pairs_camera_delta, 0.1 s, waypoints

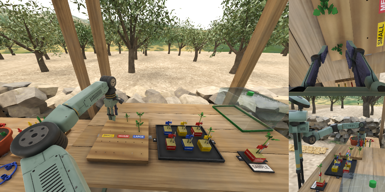R -210 136 671, 0 89 46, -27 44 -86, 45. Base. Camera 479, 0 -89 -46

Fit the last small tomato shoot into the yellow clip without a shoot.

position x=+0 y=+0 z=+0 rotation rx=+0.3 ry=-0.1 rz=+0.3 grip=-18 | base forward=+0 left=+0 turn_left=+0.0
